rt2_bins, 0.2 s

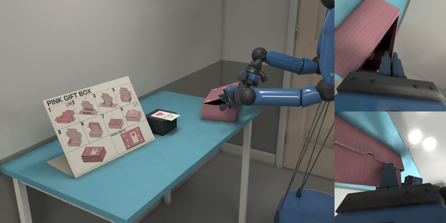R 454 54 105, 26 43 -87, -86 51 0, 0. L 528 107 114, 70 -65 -29, 38 0 92, 9. Base. Camera 16 1783 697, 41 -84 -35, -90 -43 -2

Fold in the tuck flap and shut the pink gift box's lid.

0 128 128 128 128 128 128 254 128 127 128 127 127 128 255 128 128 128
